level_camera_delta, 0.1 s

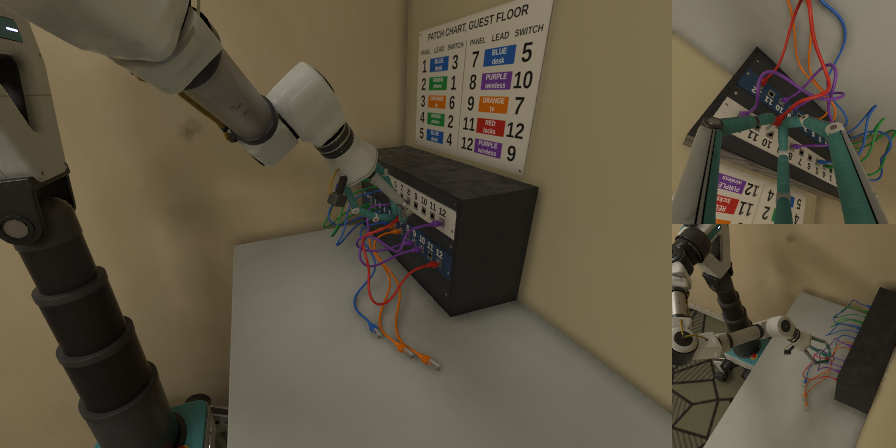R 99 241 582, 50 77 40, -56 -7 82, 7, tips 0 -21 198, 4 1 199, -4 1 200. Base. Camera 1262, -3 40 92, 100 6 0

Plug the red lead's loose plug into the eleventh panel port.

R533511509500495499505t500507498i486493494m514494494 B500500500
